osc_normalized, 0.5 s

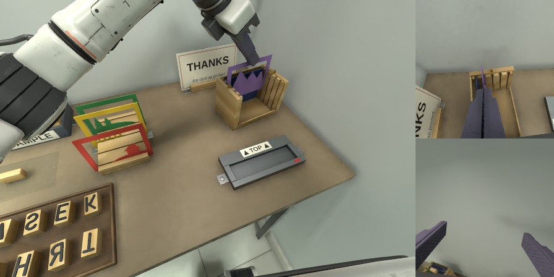R 602 -60 609, 67 64 -37, 53 -77 -36, 128. L 572 -178 159, 22 -58 -78, -94 -35 0, 1. Camera 146 -10 387, 63 -8 -77, -13 -99 0

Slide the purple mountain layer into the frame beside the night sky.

[0.000, 0.000, 0.000, 0.000, 0.000, 0.000, -1.00, 0.000, 0.000, -0.244, 0.000, 0.000, 0.000, 0.83]
